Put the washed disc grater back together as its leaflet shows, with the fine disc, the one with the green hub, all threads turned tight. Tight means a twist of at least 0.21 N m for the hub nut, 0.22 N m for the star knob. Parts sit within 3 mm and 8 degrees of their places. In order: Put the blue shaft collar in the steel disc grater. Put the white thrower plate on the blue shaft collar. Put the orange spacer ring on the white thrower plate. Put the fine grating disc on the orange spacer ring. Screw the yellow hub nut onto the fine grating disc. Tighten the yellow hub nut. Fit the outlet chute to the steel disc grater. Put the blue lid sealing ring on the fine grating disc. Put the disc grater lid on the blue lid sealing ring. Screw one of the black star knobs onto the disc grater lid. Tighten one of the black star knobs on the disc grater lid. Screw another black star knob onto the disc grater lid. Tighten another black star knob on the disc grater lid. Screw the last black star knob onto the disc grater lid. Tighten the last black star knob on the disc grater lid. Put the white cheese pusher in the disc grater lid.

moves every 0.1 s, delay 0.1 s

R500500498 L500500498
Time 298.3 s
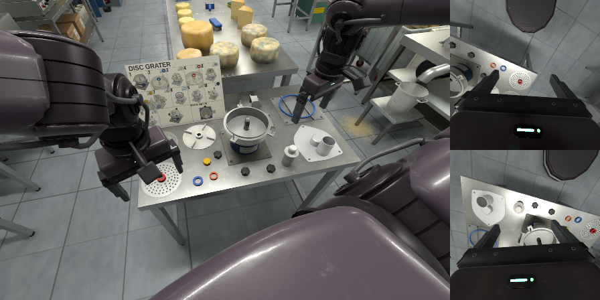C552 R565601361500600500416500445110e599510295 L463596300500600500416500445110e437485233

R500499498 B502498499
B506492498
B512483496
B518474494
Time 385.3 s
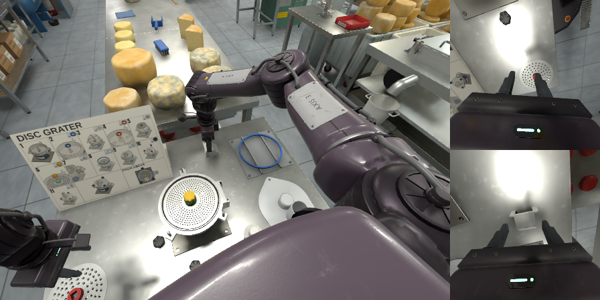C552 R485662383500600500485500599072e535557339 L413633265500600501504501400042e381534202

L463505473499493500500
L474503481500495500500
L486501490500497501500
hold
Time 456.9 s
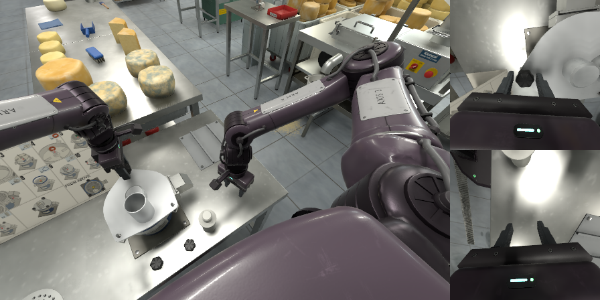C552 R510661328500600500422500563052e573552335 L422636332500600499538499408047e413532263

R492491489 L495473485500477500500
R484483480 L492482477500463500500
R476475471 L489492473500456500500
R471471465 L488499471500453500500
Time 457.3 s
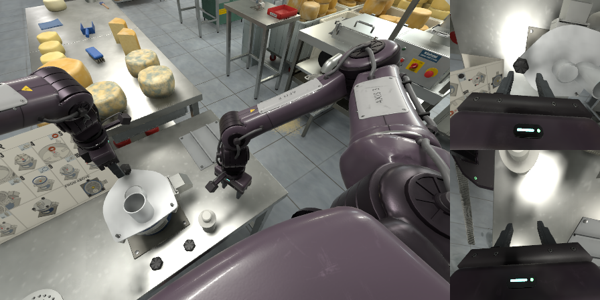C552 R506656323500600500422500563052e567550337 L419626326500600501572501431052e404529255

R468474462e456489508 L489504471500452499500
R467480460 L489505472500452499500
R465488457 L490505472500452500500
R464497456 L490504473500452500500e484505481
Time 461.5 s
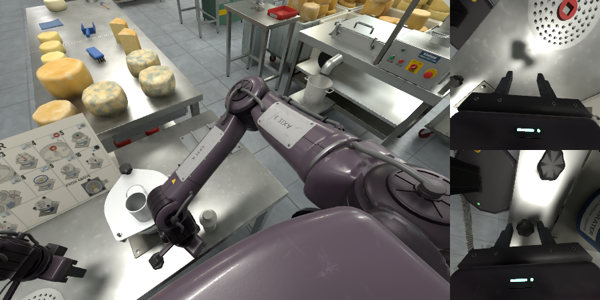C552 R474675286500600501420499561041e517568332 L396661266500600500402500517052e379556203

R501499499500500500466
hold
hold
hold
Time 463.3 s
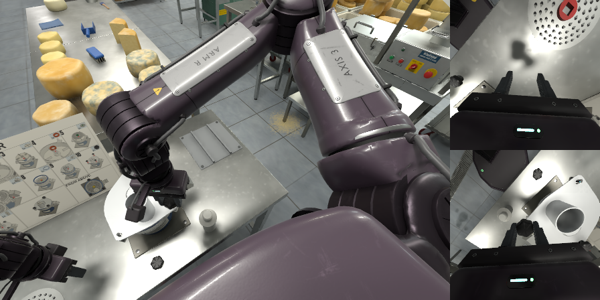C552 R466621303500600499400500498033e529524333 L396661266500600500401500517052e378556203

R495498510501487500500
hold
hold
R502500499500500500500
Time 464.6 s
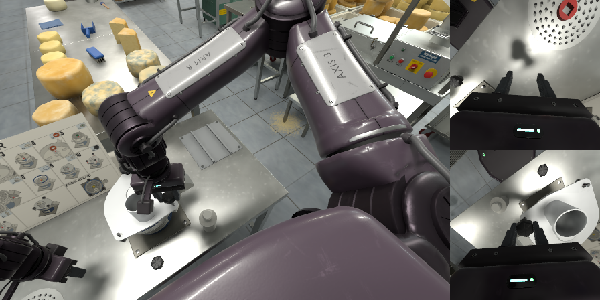C552 R465629306500600500401500486033e526528333 L396661266500600500401500517052e379556203

R502510499
R502509499
R501508499
R501505500
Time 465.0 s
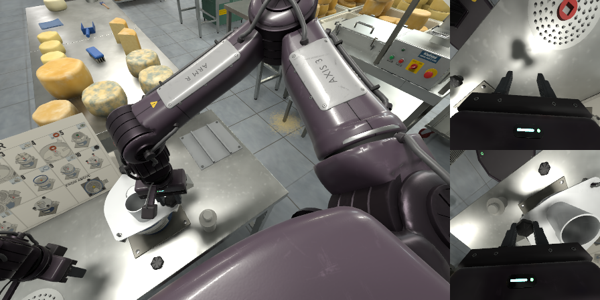C552 R465634305500600500401500486033e524531334 L396661266500600500402500517052e379556203

hold
hold
R502501500500523500500
R502501500500547500500
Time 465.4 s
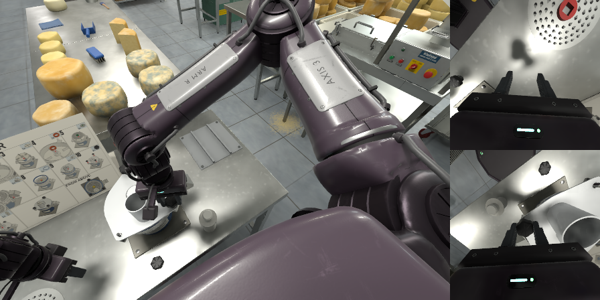C552 R465634306500600500400500500033e525532334 L396661266500600500401500517052e379556203

R501501499500555500500e502512504
R501501499500556500500
R501501499500556501500e502510503
R501501499500556501500e499502500
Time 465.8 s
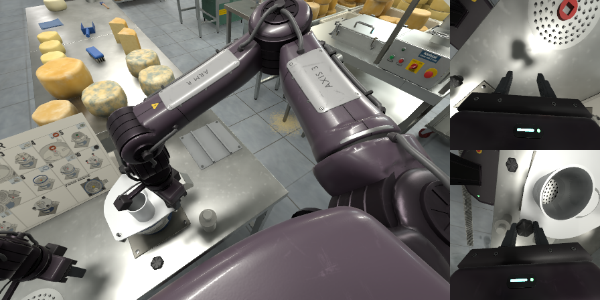C552 R464634305500600500432500574033e526536335 L396660266500600500402500517052e378556203

R501501499500557500500
R501501499500556500500e499500500
R501501500500556500500e498498499
R501501500500556500500
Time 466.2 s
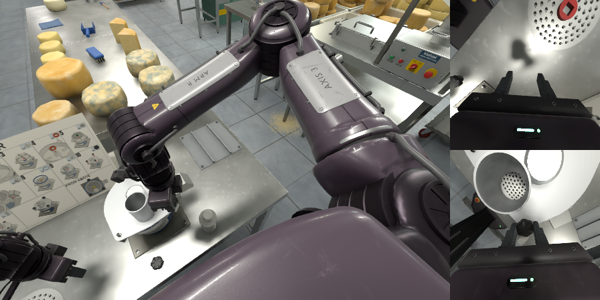C552 R464634305500600500510500600033e525536335 L396661266500600500401500517052e378556203

R501501500500556500500e499502500
R501501500500557500500e498499499
R501501500500557500500e498500499
R501501500500556500500e501500501
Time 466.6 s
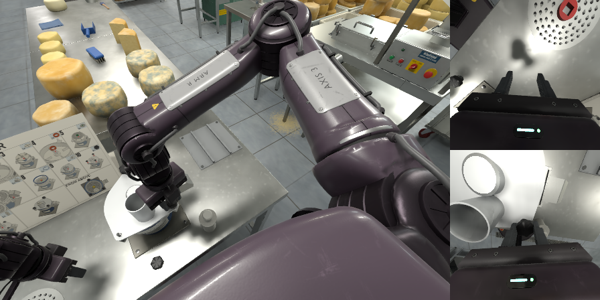C552 R464634306500600500581500559033e525536336 L396661266500600500402500517052e378556203

R501501500500556500500
R501501500500556500500e499500500
R501501500500557500500e498498499
R501501500500556500500e499502500
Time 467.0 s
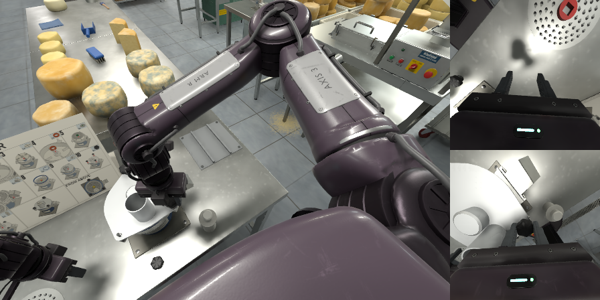C552 R464635306500600500598500479033e525537336 L396661266500600500401500517052e378556204

R501501500500556500500e500499500
R501501500500557500500
R501501500500557500500e499501500
R501501500500556500500e499499500
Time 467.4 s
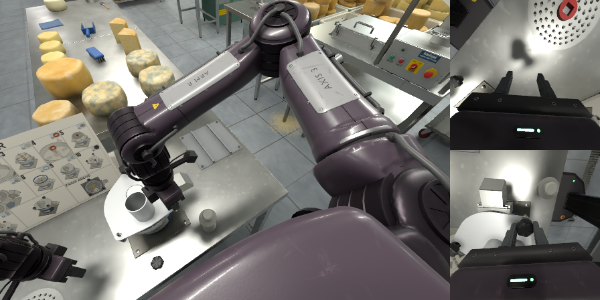C552 R464634306500600500550500413033e525537336 L396661266500600500401500517052e378556203

R501501500500556500500e500503501
R501501500500556500500e501500501
R501501500500556500500e499502500
R501501500500553500514
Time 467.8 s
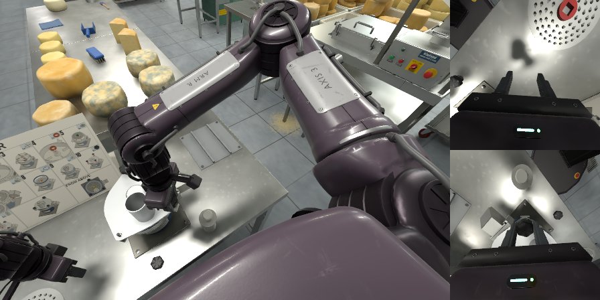C552 R464635306500600500469500405033e525537336 L396661266500600500401500517052e378556204

R502501500500534500500
hold
hold
R501499499
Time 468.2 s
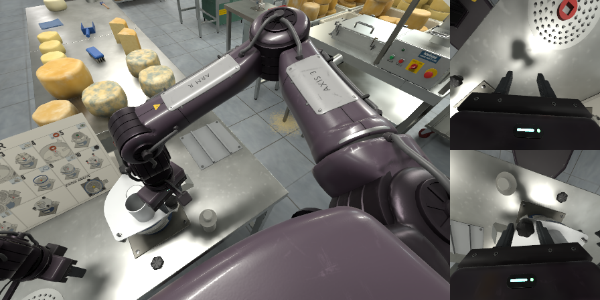C552 R465635306500600500443500418047e526539336 L396661266500600500402500517052e379556203

hold
hold
hold
R501499500500477501500e499493498
R501499500500454501500
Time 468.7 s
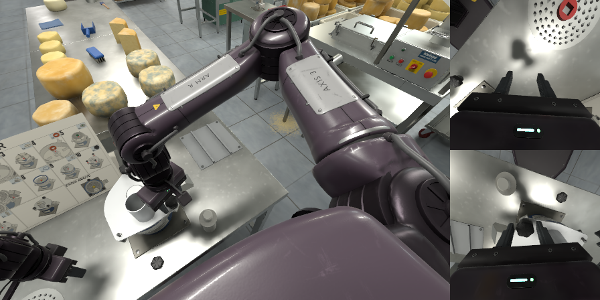C552 R465635305500600500454500411047e526538336 L396661266500600500402500517052e379556203

R502499500500445500500
R502500499500444500500e496487496
R501500500500444500500
R501499500500444500500
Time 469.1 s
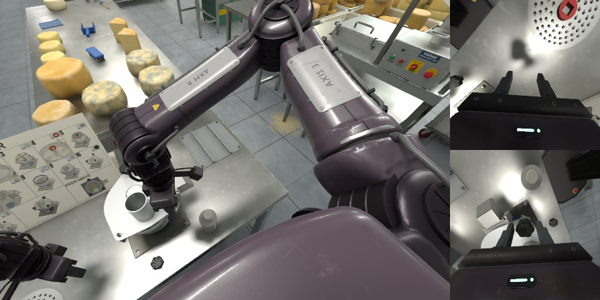C552 R465635306500600500536500407047e525532334 L396661266500600500401500517052e379556203

R501499500500444500500e495487494
R501499500501444501500
R502500499500445501500
R502500499500445500500e494486493
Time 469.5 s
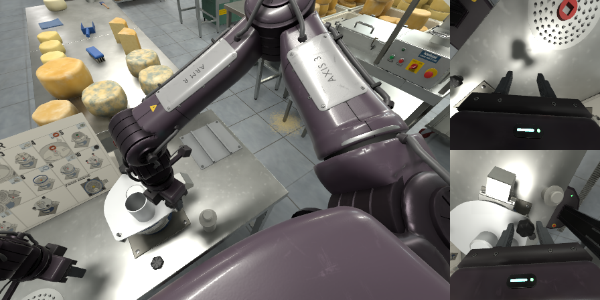C552 R465635306500600500594500465047e523527332 L396660266500600500402500517052e379556203

R501499500500444500500
R501499500500444500500
R502500499500444500500e494486491
R502499499500444501500
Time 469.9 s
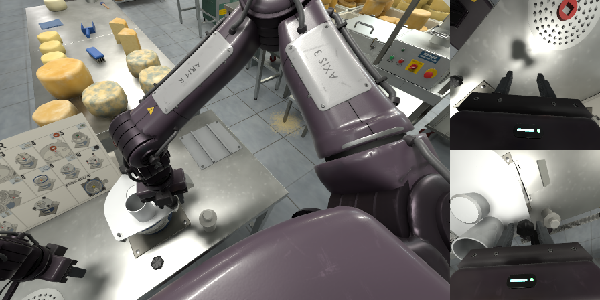C552 R465635305500600500588500547047e521520328 L396661266500600500401500517052e379556203

R501499500500445501500
R501499500500445500500e492486489
R502500500501444500500e494492493
R501499500500444501500
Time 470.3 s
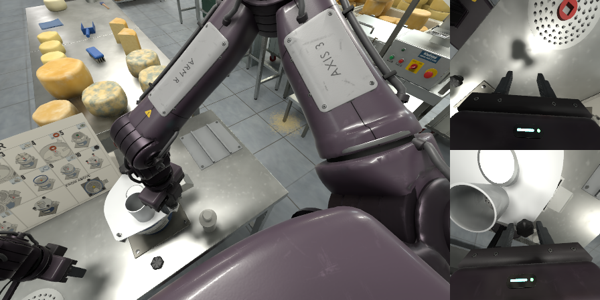C552 R465635306500600500523500597047e518515324 L396661266500600500401500517052e379556203

R501499499500444500500e500502501
R502499500500444500500e500503502
R502500500500445500500e500503502
R501500500500444501500
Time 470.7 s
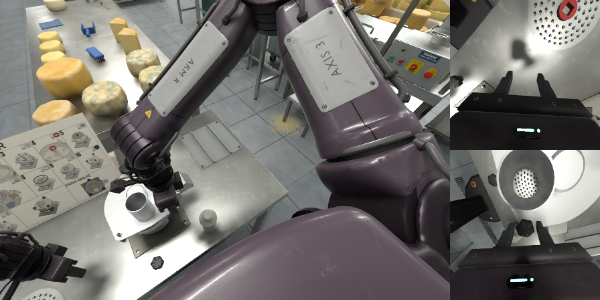C552 R465635306500600500443500582047e518515324 L396661266500600500401500517052e379556203

R501500499500444500500e498500499
R501499499500444500500e500504502
R502499500500444500500e500502501
R502499500500448500460
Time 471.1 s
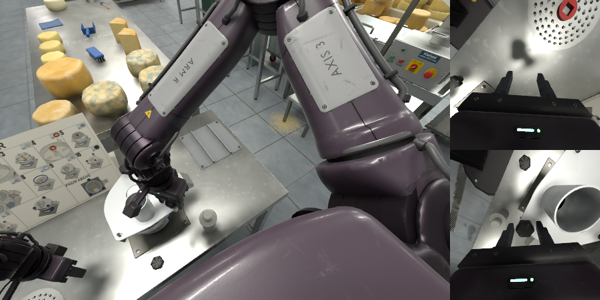C552 R465635306500600500401500511047e519515324 L396661266500600500401500517052e379556203

R501500500500468500460
R501500499500489500460
hold
R502499500500500500460
